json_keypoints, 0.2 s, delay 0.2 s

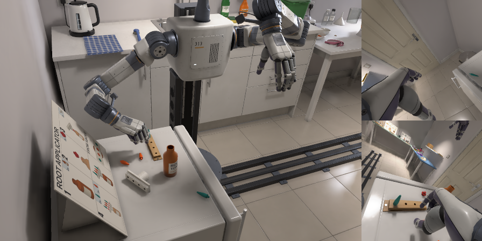R 405 -393 899, 5 26 -96, 52 82 25, 17, tips 15 24 124, 15 70 126, 6 44 74, -10 41 66, -21 39 60. L 625 -17 1226, 0 0 -100, -100 0 0, 96, tips 15 12 123, 21 -106 124, 4 -106 125, -13 -107 122, -28 -104 102. Base. Camera 1301 -581 1638, -76 30 -57, 35 94 3
{"right": {"points": [399.5, -424.2, 1015.1, 395.9, -408.1, 894.8, 415.1, -377.5, 904.1], "thumb": [15.1, 24.3, 124.3], "index": [15.2, 69.6, 125.5], "middle": [6.1, 43.6, 74.0], "ring": [-9.7, 40.6, 65.8], "little": [-21.0, 39.4, 59.8]}, "left": {"points": [624.9, -16.9, 1346.4, 566.8, -17.0, 1226.4, 682.8, -16.9, 1226.4], "thumb": [15.1, 12.0, 123.1], "index": [21.1, -105.7, 124.2], "middle": [4.0, -106.2, 125.3], "ring": [-12.5, -106.9, 121.5], "little": [-28.1, -104.4, 102.2]}, "base": [0.0, 0.0, 0.000]}

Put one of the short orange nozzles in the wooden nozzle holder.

{"right": {"points": [391.6, -410.4, 1012.2, 412.4, -414.5, 892.6, 424.8, -379.8, 899.4], "thumb": [15.2, 24.7, 124.3], "index": [15.1, 69.6, 125.5], "middle": [5.8, 43.2, 73.5], "ring": [-9.8, 40.6, 65.3], "little": [-21.6, 39.4, 59.3]}, "left": {"points": [624.9, -16.9, 1346.3, 566.9, -17.1, 1226.3, 682.9, -16.9, 1226.3]}}
